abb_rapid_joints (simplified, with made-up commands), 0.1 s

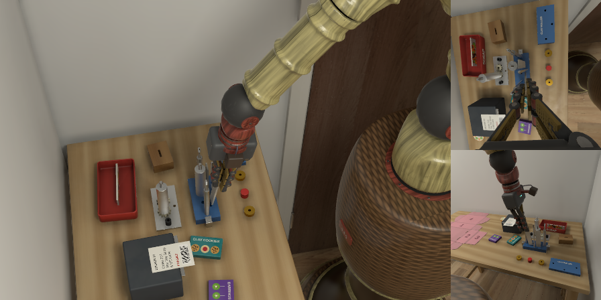R joints 13 -10 50 105 -15 27 -80, 466 -131 137, 12 -15 -98, -98 15 -14, 2. Torso joints 247. Camera 749 713 1359, -21 -59 -78, -95 32 0
MoveAbsJ [12.7,-9.9,49.5,105.1,-15.1,27.3,-80.4], v10, fine, tool0;
g_MoveTo 2.3;
Set_torso [247.0];

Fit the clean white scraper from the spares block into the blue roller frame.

MoveAbsJ [13.1,-9.6,49.6,104.8,-15.2,26.8,-80.5], v50, fine, tool0;
g_MoveTo 0.0;
